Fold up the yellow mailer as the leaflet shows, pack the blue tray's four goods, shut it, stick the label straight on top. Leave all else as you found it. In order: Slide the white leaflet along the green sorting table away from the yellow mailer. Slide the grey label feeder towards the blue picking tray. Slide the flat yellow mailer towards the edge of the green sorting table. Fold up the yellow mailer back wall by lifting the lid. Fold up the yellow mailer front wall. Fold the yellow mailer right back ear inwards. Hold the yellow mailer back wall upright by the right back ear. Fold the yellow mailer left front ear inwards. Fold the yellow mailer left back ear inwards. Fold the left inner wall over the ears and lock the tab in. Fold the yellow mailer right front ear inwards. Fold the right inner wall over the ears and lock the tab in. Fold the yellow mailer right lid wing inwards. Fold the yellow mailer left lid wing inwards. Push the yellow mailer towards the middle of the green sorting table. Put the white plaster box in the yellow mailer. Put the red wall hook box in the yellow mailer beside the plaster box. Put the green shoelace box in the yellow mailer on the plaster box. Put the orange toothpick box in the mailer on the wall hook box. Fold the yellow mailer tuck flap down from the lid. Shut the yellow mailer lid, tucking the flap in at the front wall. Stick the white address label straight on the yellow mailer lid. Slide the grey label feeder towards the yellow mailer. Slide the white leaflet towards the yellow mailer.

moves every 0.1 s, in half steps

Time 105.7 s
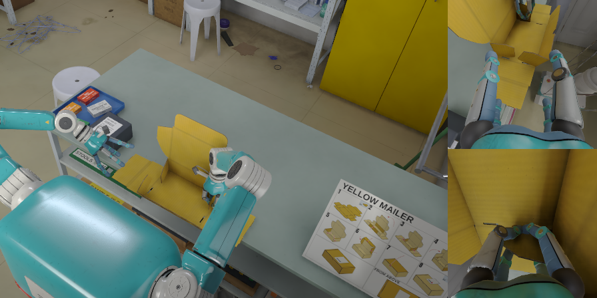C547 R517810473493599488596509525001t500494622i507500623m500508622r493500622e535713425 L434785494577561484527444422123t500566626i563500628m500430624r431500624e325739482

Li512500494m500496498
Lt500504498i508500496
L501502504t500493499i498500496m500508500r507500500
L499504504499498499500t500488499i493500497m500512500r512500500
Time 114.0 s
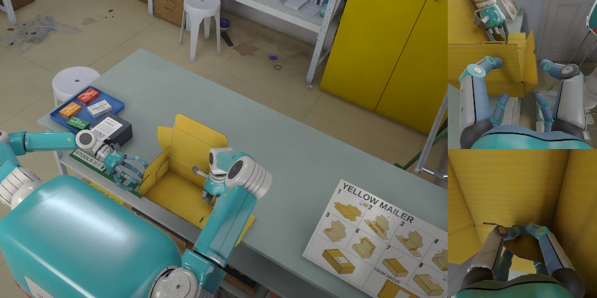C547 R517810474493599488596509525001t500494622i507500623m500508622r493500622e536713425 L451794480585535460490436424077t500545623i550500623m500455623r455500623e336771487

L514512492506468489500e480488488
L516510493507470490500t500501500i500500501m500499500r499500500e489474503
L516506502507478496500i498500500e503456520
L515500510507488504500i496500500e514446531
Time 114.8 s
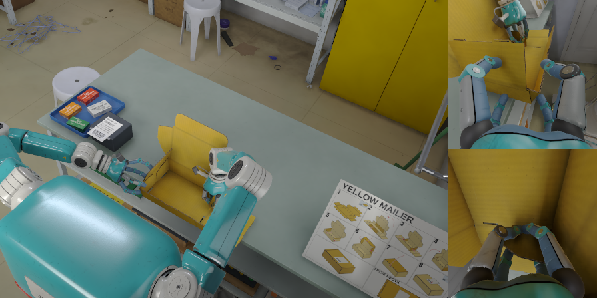C547 R517810474493599488596509525001t500494622i507500623m500508622r493500622e536714425 L456795481592538489512447416077t500545623i549500623m500455623r454500623e336764490

Lt500500501i496500500m500500501r501500500e506524497
Lt500503500m500496500r498500500
L504502507i500500501r496500500
hold
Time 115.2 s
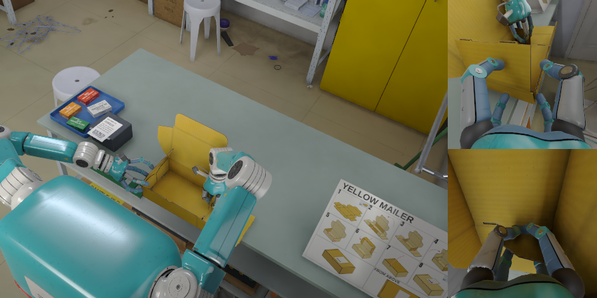C547 R517810474493599488596509525001t500494622i507500623m500508622r493500622e536714425 L457795482591540492515448416076t500545623i545500623m500455623r455500623e337767489

hold
L506502500510502504500
L511502495521506507500
L517502492528508512500r501500500
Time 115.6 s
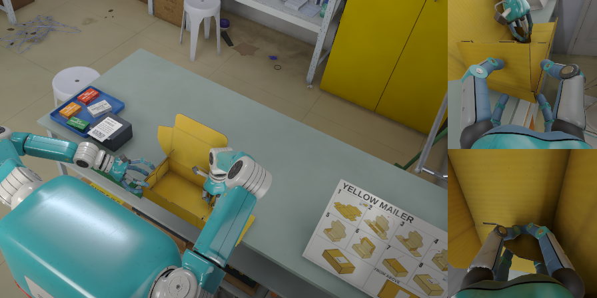C547 R517810474493599488596509525001t500494622i507500623m500508622r493500622e536714425 L458795482590543493515455412078t500546623i546500623m500454623r453500623e338768490

L517502492530508513500
L516504493529508519500
L514510495528508526500i498500500r503500501
L513512496526508530500
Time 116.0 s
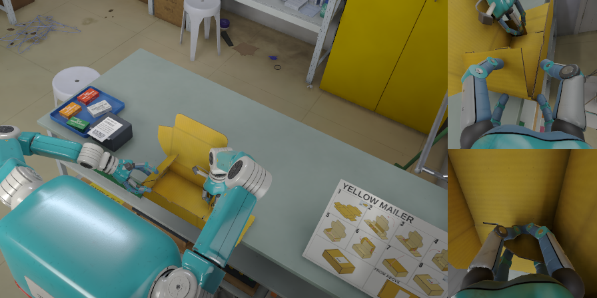C547 R517810474493599488596509525001t500494622i507500623m500508622r493500622e536714425 L460796480584555499514477404078t500546623i547500623m500454623r453500623e345770494

L513514496525508531500t500499500i498500500r501500501
L511514497519508531500t500497500i495500500m500505500r505500500
R500534494 L508514500514506531500t500493500i490500499m500512500r510500499
L508516500509506533500
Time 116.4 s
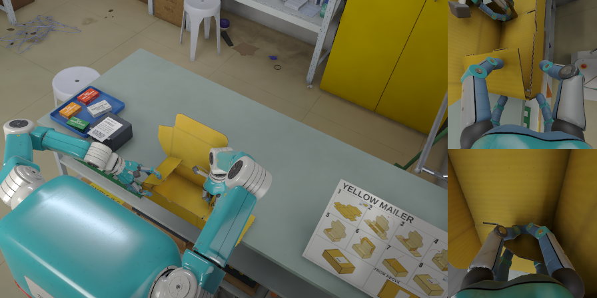C547 R517810474493599488596509525001t500494622i507500623m500508622r493500622e536714425 L460799479570571505514494401078t500543623i547500623m500451623r456500623e355767500

L508516500508506534500r507500499
L506512503502502531500
L504510504495498527500
L503510506490496524500
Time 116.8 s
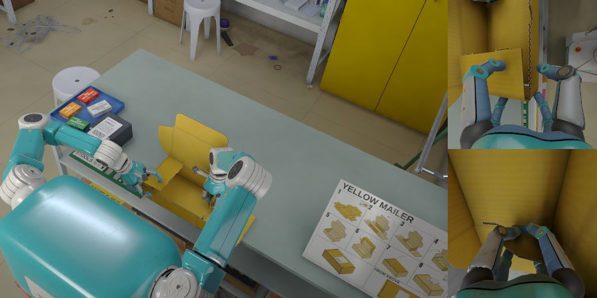C547 R517810474493599488596509525001t500494622i507500623m500508622r493500622e536714425 L460801480554584508514500401071t500539623i543500623m500454623r461500623e366764504

L501510507487494524500
L501510507488492522500
L500512508490492524500
L498512507488494522500
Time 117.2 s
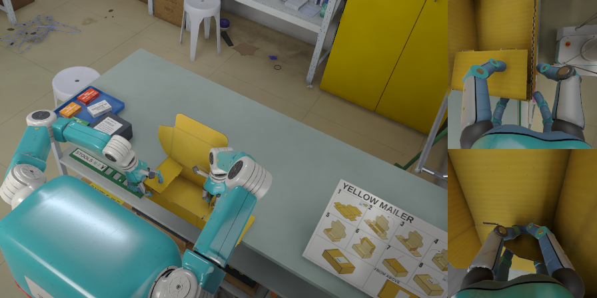C547 R517810474493599488596509525001t500494622i507500623m500508622r493500622e536714425 L460802480540591504520496402065t500539623i542500622m500460623r463500623e372762506

L498512507487496521500
L498512507487496521500
L497512508488496522500
L497512506491498520500
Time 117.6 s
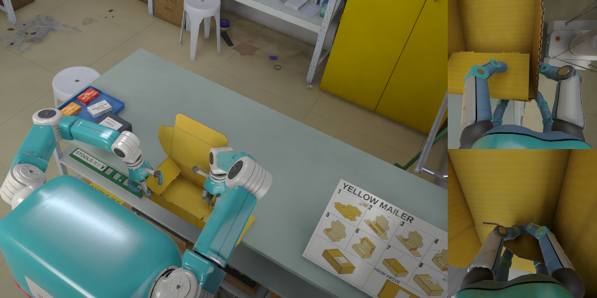C547 R517810474493599488596510525001t500494622i507500623m500508622r493500622e536714425 L459804481527596498523491403062t500539623i540500622m500463623r463500623e377761507

L499514504493500518500
L497516503495500518500
L499516501497502517500
L499516501497502514500
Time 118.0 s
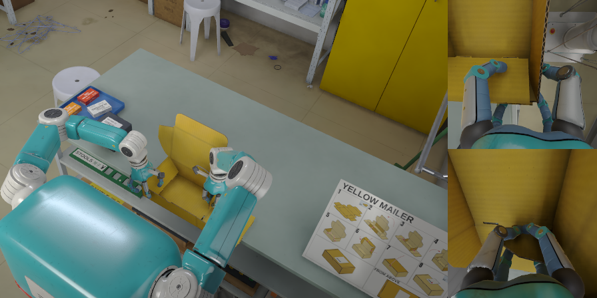C547 R517810474493599488596510525001t500494622i507500623m500508622r493500622e536714425 L459806481516599495524491403062t500539623i540500622m500463623r463500623e382761507

L496516501498500513500
L497516500500500511500
L497516500503500511500t500493499i490500499m500507499r507500499
hold
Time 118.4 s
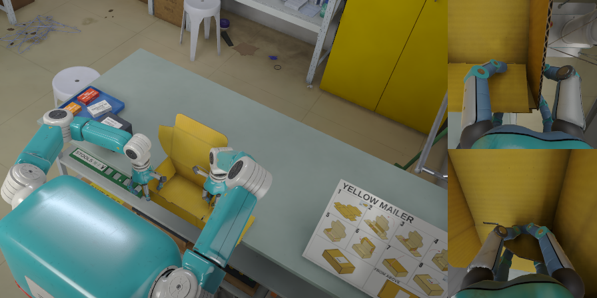C547 R517810474493599488596510525001t500494622i507500623m500508622r493500622e536714425 L458810481509600496524494403059t500537623i540500622m500464623r464500622e385761507

L499504501501500504500t500493499i490500499m500507499r507500499
L499502501t500494499i488500499m500508499r508500499
L497502500501500504500t500493499i487500498m500508499r508500499
L497502500500500506500t500493499i486500497m500509498r509500498
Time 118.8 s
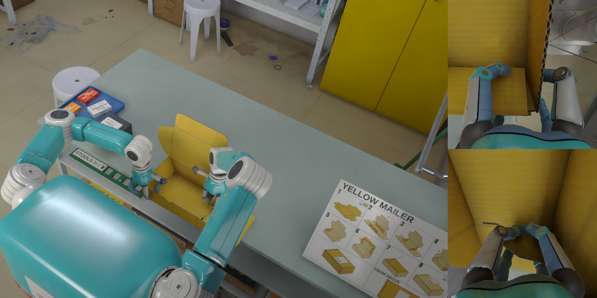C547 R517810474493599488596510525001t500494622i507500623m500508622r493500622e536714425 L457810481506600497524496403041t500528622i532500622m500473621r473500621e386761507

L496500499500500506500t500492498i485500496m500509497r509500497
L494500500501500504500t500492498i485500496m500510497r510500497
L494500500501500504500t500492498i486500496m500509497r509500498
L499500501501500504500t500493498i486500495m500509497r508500497
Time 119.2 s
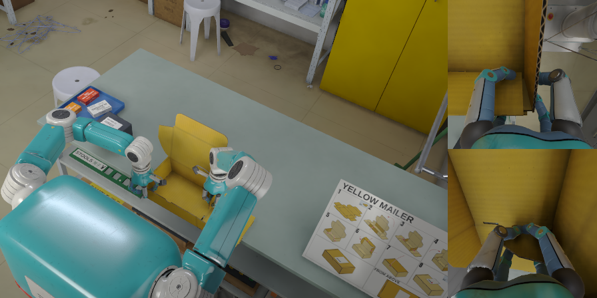C547 R517810474493599488596510525001t500494622i507500623m500508622r493500622e536714425 L456810480503600498524497403025t500520620i523500621m500482619r483500619e387761507

L499500501t500493498i487500495m500509497r508500497
Lt500492497i487500495m500510496r508500497
Lt500492497m500512495r508500497
L503500503t500492497i488500495m500513494r508500497
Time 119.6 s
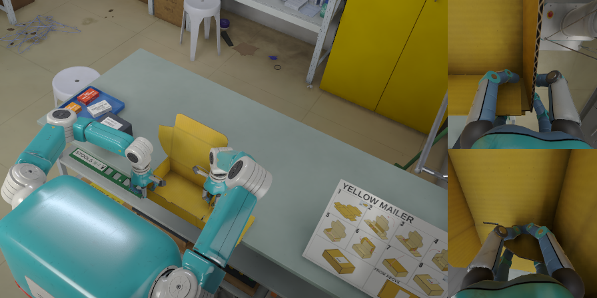C547 R517810474493599488596510525001t500494622i507500623m500508622r493500622e536714425 L455811480502600499524498403016t500515619i516500619m500486619r489500617e387761507

Lt500491496i488500494m500514493r509500496
Li487500494m500515492r509500495
Lt500491495i487500493m500516491r510500494
Lt500490495i486500493m500517490r511500494
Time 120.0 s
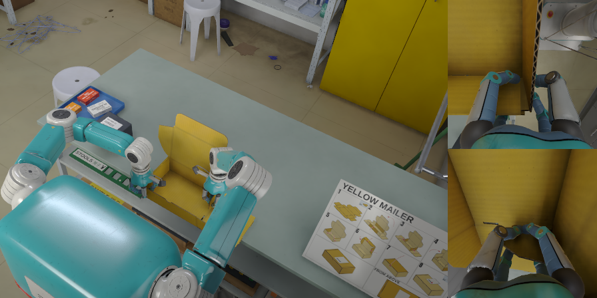C547 R517810474493599488596510525001t500494622i507500623m500508622r493500622e536714425 L455811480502600499524498403014t500514619i514500619m500487619r491500617e387761507

Lt500490494i486500492m499518489r512500493
Lt500489494i485500491m499519488r512500492
Li484499491m499520487r512499492
Lt500490494i483499490m499521486r513499492
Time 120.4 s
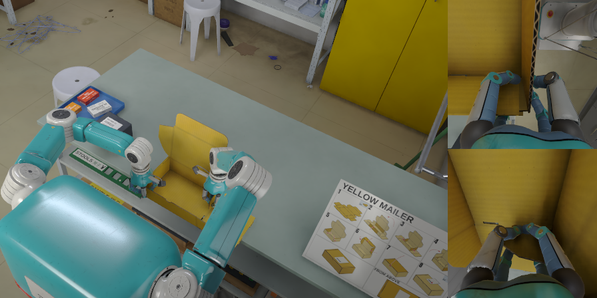C547 R517810474493599488596510525001t500494622i507500623m500508622r493500622e536714425 L455811480501600499524499403011t500511618i513500619m500487619r493500616e387761507

Lt500490494m499522485r513499492
R499532493t500525480i464500465m500466470r534500468 Lt500490493i481499488m499522484r513499490
R499524493t500522483i467500471m500470475r531500473 L506498503i481499488m499523483r514499490
R500516494t500520486i469500475m500473479r528500477 L504498504t500492495i484499490m499520487r511499492
R499506493t500518487i471500478m500475481r526500480e497504503 Lt500494496i486498492m499518489r509498494
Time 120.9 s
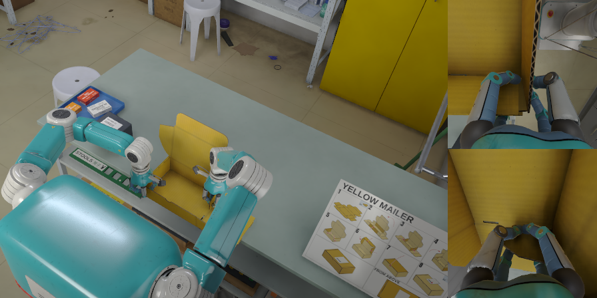C547 R517810474493599487596510525002t500493622i507500623m500508622r493500622e536714425 L455811480501600499524499403010t500511618i513500619m500487619r493500616e387761507

R497500494t500512492i480500487m500483489r518500488 Lt500495497i488498494m499518489r507498496
Rt500503499i495500498m500495498r505500498 Lt500496498i489498495m499516490r506498497
R496500496t500499500i501500500m500501500r499500500 Li490497495m499516490r505498497
Rt500498500i502500500m500502500r498500500 Lt500497498i491497495m499516490r505497497
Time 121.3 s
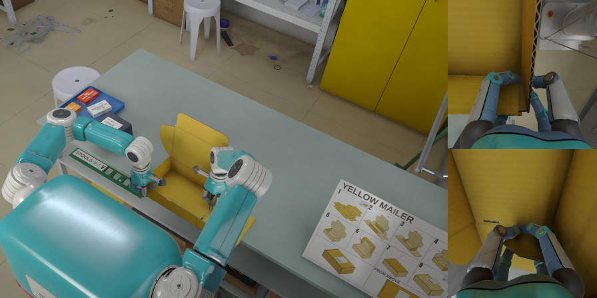C547 R517809473493599486596511525005t500492623i508500624m500510622r491500623e535713425 L455811480501600499524498403010t500511618i513500619m500487619r493500616e387761507

Rt500497499i503500499m500503499r497500499 Li491497495m499515490r504497497
Rt500495499i506500499m500505499r495500499 Li491497496m499515491r504497498
Rt500485500i517500499m500515500r485500500 Lt500497499i492497496m499515491r504497498
Rt500482500i517500500m500519501r483500500 Lt500500501i496496498m499511493r500497500
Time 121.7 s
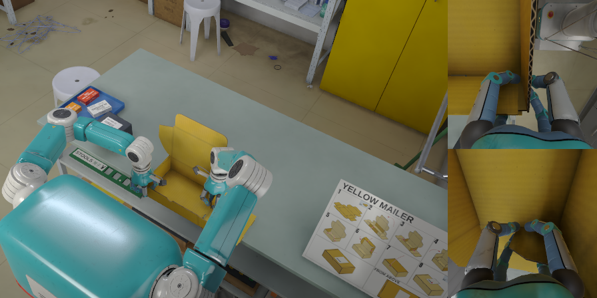C547 R517810473492599485596512525024t500482622i518500622m500519622r482500622e535713425 L456811481502600499524498403010t500511618i514500619m500488619r493500616e387761507

Rt500488501i512500501m500512502r488500501 Lt500502501i498496499m499509495r498497501
Rm500504501 Li497496499m499509495r498497501
Li497496499m499508496r499497501
Ri501500500m500499500 Li495500497m500503499r499500500
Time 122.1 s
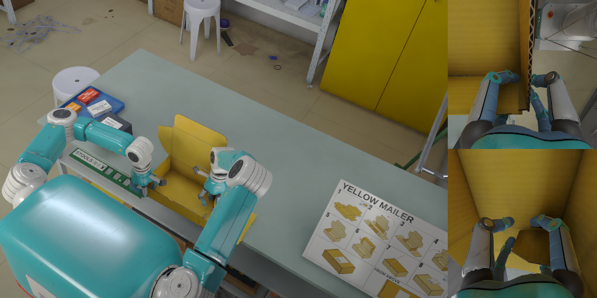C547 R517810473492599485596512525040t500473623i526500623m500527623r474500623e536713425 L456811480502600498524498403011t500513619i515500619m500488618r491500617e387761507

Lt500503501i499500500m500498501r495500502
hold
R499492499 Lt500502501
R499476499 Lt500499500i497500499m500503499r501500500
R499456499 Lt500497499i494500497m500505498r504500498
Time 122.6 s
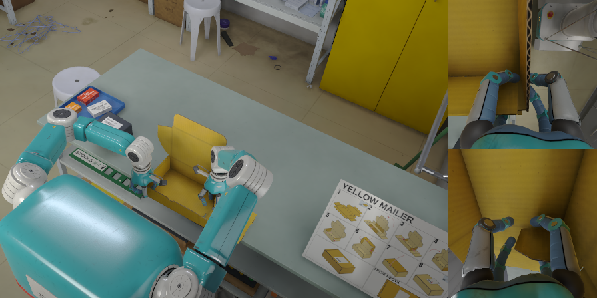C547 R517808473492598485596512525040t500473623i527500623m500527623r474500623e536712424 L456811480502600498524498403015t500515620i515500620m500486619r487500619e387761507

R499434496 Lt500495498i492500496m500507497r506500497
R499428496 Lt500495497i490500495m500509495r507500496
R497454497e516486485
Re528516492 Lt500501500i495500498m500504498r499500501
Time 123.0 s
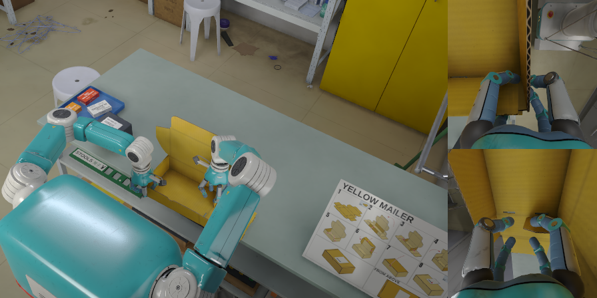C547 R516796473492599485596512525040t500473623i527500623m500527623r474500623e537706421 L455811480502600499524498403010t500511618i514500619m500488619r492500616e387761507

Re533530496
R499496499t500504500i496500500m500497500r503500500e530528496 Lt500500501i494500497m500505497r499500500
R486476505503500503500t500505500i495500500m500495500r505500500e521518496 Lt500497499i492500496m500507496r503500498
R470458515506502503500t500505500i495500500 Lt500501501i498500499m500501500r497500502
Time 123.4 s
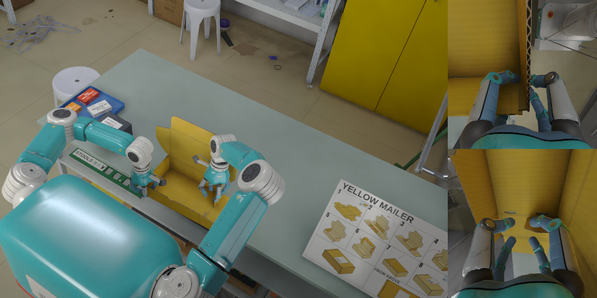C547 R516795473491599485596512525037t500475623i525500623m500525623r475500623e543711419 L456811481502600499524498403011t500512619i514500619m500488619r491500617e387761507

R449462530510502504500t500505500i495500500m500495500r505500500 Lt500501500i496500498m500503499r499500501
R427478546514502509500t500505500i495500500m500495500r505500500 Li495500497m500505498
R416490554515502510500t500505500i495500500m500495500r505500500 Lt500498500i494500498m500505499r502500500
R414494555515502510500t500505500i494500500m500495500r505500500 Lt500500501i497500500m500502500r499500501
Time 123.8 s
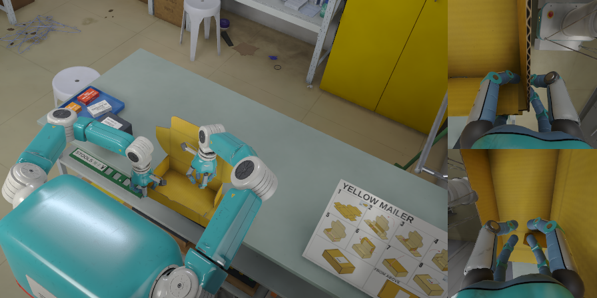C547 R502789482486599495596515525024t500482623i519500623m500519623r481500623e537711423 L456811481502600498524498403011t500513619i514500619m500488619r491500618e387761507

R413494554517502509500t500505500i494500500m500495500r505500500e447510529 Lt500499500i496500499m500503499r500500501
R413494554517502509500t500505500i494500500m500495500r505500500 Lt500498499i493500497m500506497r502500499
R411492555518502510500t500505500i494500500m500495500r505500500 Lt500499500i495500498m500504499r501500500
R416494554517502512500t500505500i494500500m500495500r506500500 Lt500498499i493500497m500506498r502500499
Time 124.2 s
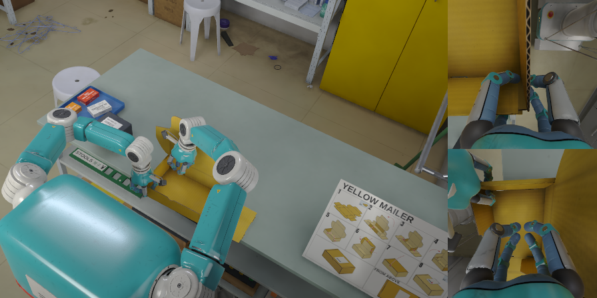C547 R483788495479597507595519526012t500488623i512500624m500514623r487500623e526715429 L456811480502600499524498403011t500512620i514500620m500488619r491500618e387761507

R426498547514502509500t500502499i497500499r504500499 Lt500497499i491500496m500508497r504500498
R437504539513502507500t500505497i492500496m500493496r507500496 Lt500495498i489500495m500510495r506500497
R457514525t500501500i499500500m500497500r502500500 Lt500494497i487500493m500512493r507500496
R483522511504500501500t500504498i494500497m500494497r506500497 Lt500493496i485500492m500514492r508500495
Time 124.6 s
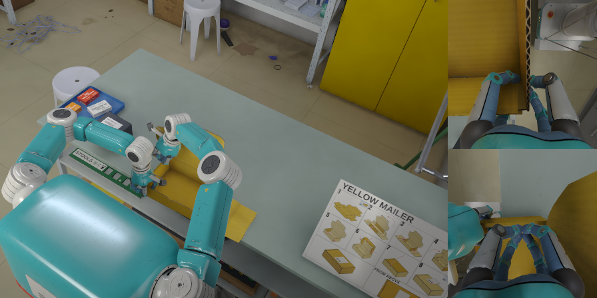C547 R469789503474595515594522526004t500492622i508500623m500509622r492500622e516720434 L456811480502600499524498403009t500510619i514500620m500488620r493500618e387761507

R494518503t500502499i496500498m500496498r504500498 Lt500496497i488500493m500512493r505500497
Rt500503499i495500498r504500498 Lt500495497i486500492m500513492r506500496
Lt500494497i485500492m500515492
Lt500496498i488500493m500512493r504500497
Ri496500498 Lt500498499i490500495m500510495r501500499
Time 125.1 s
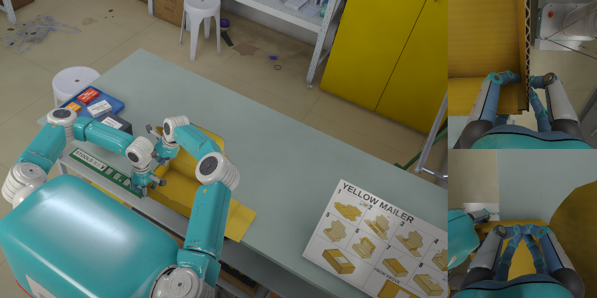C547 R469792504474595516594522526003t500492623i507500623m500508622r492500622e516722434 L456811480502600499524498403009t500510619i514500620m500488620r493500617e387761507

Rt500500501i501500500m500500501r499500501 Lt500497498i488499494m501512493r503500498
R500496497 Lt500495497i486499492m501514492r506499497
R499494496 Lt500494496i485499491m501515491r507499496
R499494496t500500499 Li485499491m501515491
Li485499491m501515491r506499496
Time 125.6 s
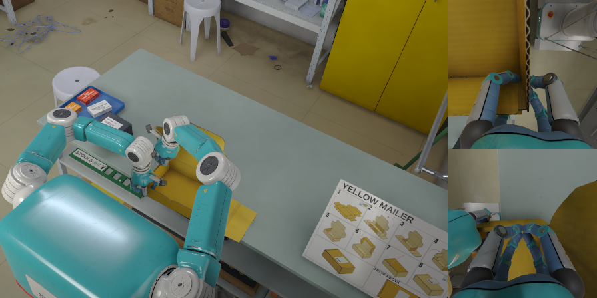C547 R469791504474595516594522526005t500491623i509500623m500509623r491500623e516721434 L456811480502600499524498403008t500510619i513500620m500488620r493500617e387761507

Lt500499499i491499495m501509495r500499500
Lt500498499i489499494m501511494r502499499
R500500500 Lt500495497i486499492m501514491r505499497
R500506503500498500500t500501500 Lt500494497i485499491m501515491r507499496
R501512507500494500500 Lt500496498i488499493m501512493r503499498
R501514507500494500500 Lt500499500i491499495m501509495r500499500
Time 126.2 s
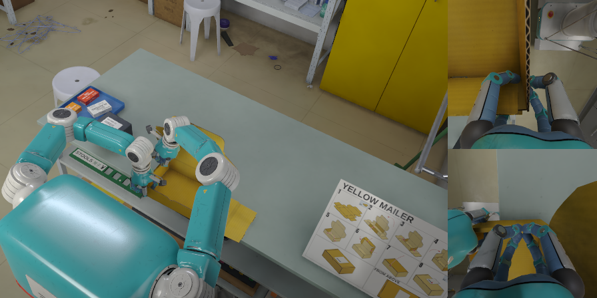C547 R469793504473595515593522528005t500491623i509500623m500509623r491500623e516723434 L456811480502600499524498403008t500510619i514500620m500488620r493500617e387761507

R500514503 Lt500498499i489499494m501511494r502499499
R500516500 Lt500496498i487499493m501513492r504499498
R501522499 Lt500499499i491499496m501509495r500499500
R501526499r500500501 L501500499500500500500t500497498i489498494m501511493r502498499
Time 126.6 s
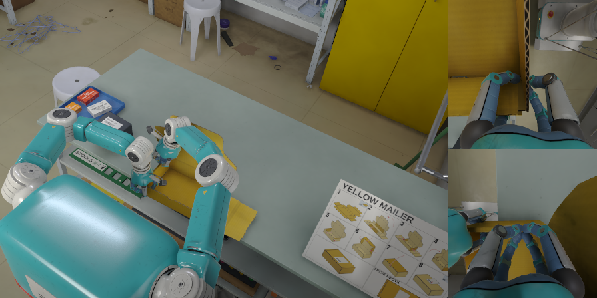C547 R469794505473595515593522529003t500491623i509500623m500507622r492500622e516725435 L455811480502600499524498403009t500510619i514500620m500488620r493500618e387761507

R499526496i499500500m500503502 Lt500496498i487498493m501513492r504498498
Rm500503503 Lt500495497i484498491m501515491r507498496
R497524497m500504503 Li484498491m502515491r506498497
Rr499500502 Li484498491m502516491r505498497
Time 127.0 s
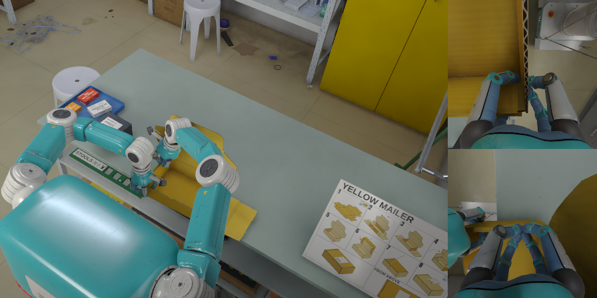C547 R470795505473595516593522529001t500491623i509500623m500506621r492500622e516725435 L455811480502600499525499403008t500509619i513500620m500488619r494500617e387761507

Rm500505504 L500498500i484498490m502516491r505498497
Ri498500500 Li484498490m502516491r505498497
Rm500506504r498500502 L501498499t500497499i488498493m501512493r504498498
R499526496m500507504 Lt500499499i496499498m501504498r501499499
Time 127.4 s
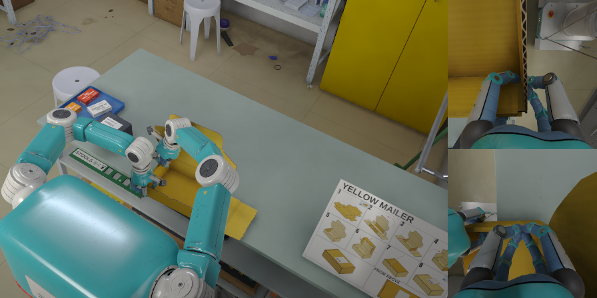C547 R469795505472595516593522529001t500491623i509500624m500506622r492500623e516725435 L455811480502600499525499403008t500509619i514500620m500488619r494500617e387761507

Ri497500499m500508504 Lt500501500i501500500m500499500r499500500
R501528496r497500502 Lt500503500i502500500m500498500r498500500
R500530497m500509505 Lt500504500i503500500m500497500r497500500
R500532497m500510505 Lt500505500i504500500m500496500r495500500
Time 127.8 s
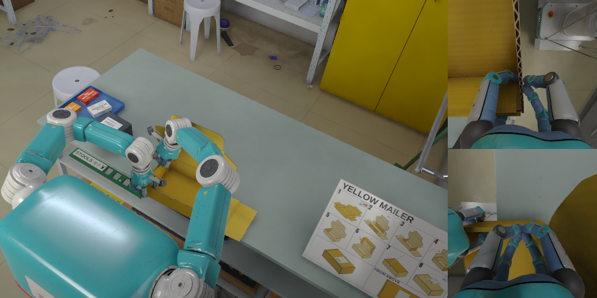C547 R470795505472595516593522529001t500491623i509500624m500506622r492500623e516725435 L456811480502600499524499403013t500512619i516500621m500485620r492500617e387761507

R499534496i497500498 Lt500515503i513500502m500485502r483500504
Rm500511505r496500502 Lt500515504i513500502m500481503r481500505
R501536496i496500498m500512505 Lt500513504i511500502m500487503r483500505
Rm500512506 Lt500507502m500494502
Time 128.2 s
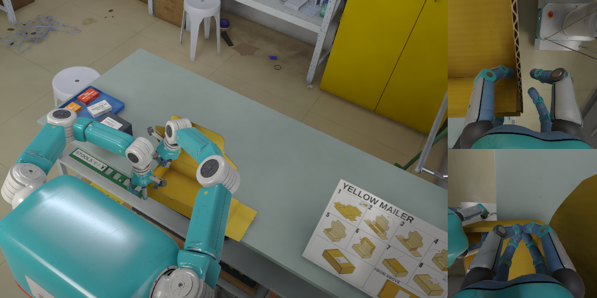C547 R470795505472595517593522529002t500491623i510500623m500506622r492500623e517725435 L456811480502600499524499403044t500527622i528500622m500469622r475500622e387761507

Rm500513506 Lt500504501r494500501
Ri495500499 Li502500500
Rm500514507r495500503
hold
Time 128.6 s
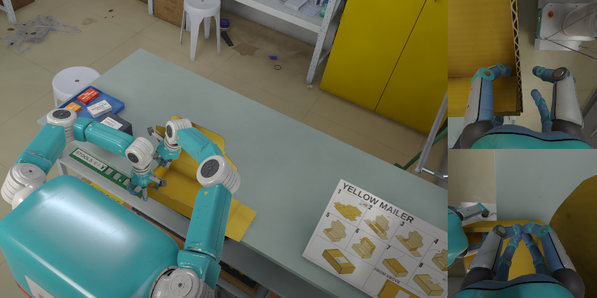C547 R470795505472595517593522529002t500491623i509500623m500506622r492500623e517725435 L456811480502600499524499403049t500531623i531500623m500468623r469500623e387761507

Rm500515507
Ri494500499m500516507 L497498503
hold
Rm500516507
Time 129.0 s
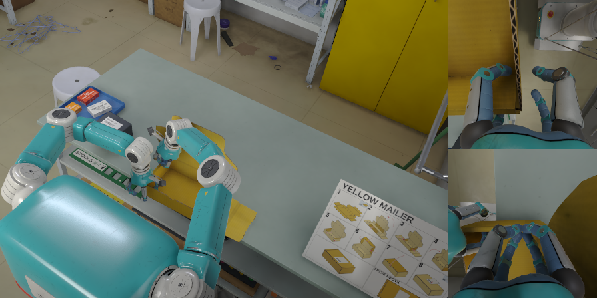C547 R470795505472595517593522529006t500491623i508500623m500510624r491500623e517725435 L455810480502600499524499403049t500531623i531500623m500468623r469500623e387761507

R499534496m500512505
Rm500500499
Rm500491496
R497526494m500490495
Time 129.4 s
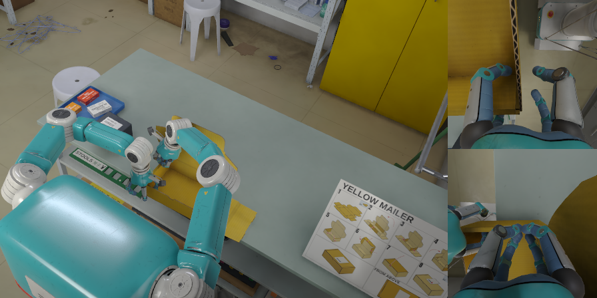C547 R470795505472595517593522529010t500491623i508500623m500514626r491500623e517725435 L455811480502600499524499403049t500531623i531500623m500468623r469500623e387761507

R496512496i496500499
R494490497
R493464496r497500502e490476496
R503448489i499500500r499500501
